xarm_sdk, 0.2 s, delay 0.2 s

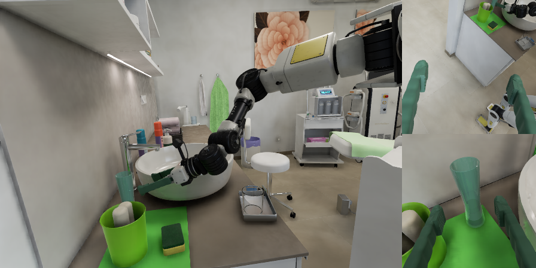R 756 -449 912, 87 -32 -37, -34 -94 0, 79. L 323 458 1273, 51 -64 -58, -74 -67 9, 124. Camera 627 198 1220, -9 -97 -22, -99 11 -7
right.set_servo_cartesian([756.2, -448.5, 912.3, -179.7, -68.1, -20.4])
right.set_gripper_position(542)
left.set_servo_cartesian([322.6, 458.2, 1273.3, 171.3, -53.9, -40.8])
left.set_gripper_position(850)

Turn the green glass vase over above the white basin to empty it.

right.set_servo_cartesian([823.8, -474.4, 881.2, -179.7, -68.0, -20.4])
left.set_servo_cartesian([323.0, 458.1, 1273.2, 171.2, -53.9, -40.8])
